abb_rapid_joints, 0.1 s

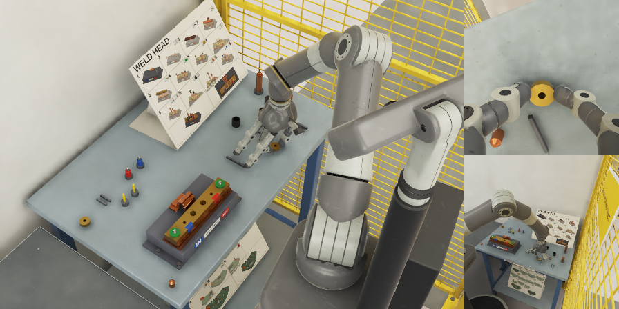R joints 79 52 31 99 -50 47 -98, 378 -465 24, 0 0 -100, 52 85 0, 24, tips 0 -24 176, 30 122 159, 0 23 178, -30 122 160. Torso joints 831. Camera -68 748 1446, 29 -59 -75, -90 -44 0
MoveAbsJ [78.8,51.5,30.7,99.1,-50.4,46.6,-98.3], vmax, fine, tool0;
g_MoveTo 23.6;
Set_thumb [0.0,-23.9,175.9];
Set_index [30.3,122.1,159.4];
Set_middle [0.0,22.9,177.8];
Set_ring [-30.3,121.8,159.6];
Set_torso [831.4];

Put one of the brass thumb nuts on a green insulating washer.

MoveAbsJ [79.1,50.8,31.0,99.4,-50.2,47.1,-98.8], vmax, fine, tool0;
g_MoveTo 7.9;
Set_thumb [0.0,-14.4,172.3];
Set_index [30.3,112.1,167.4];
Set_middle [0.0,8.6,172.3];
Set_ring [-30.3,111.8,167.6];
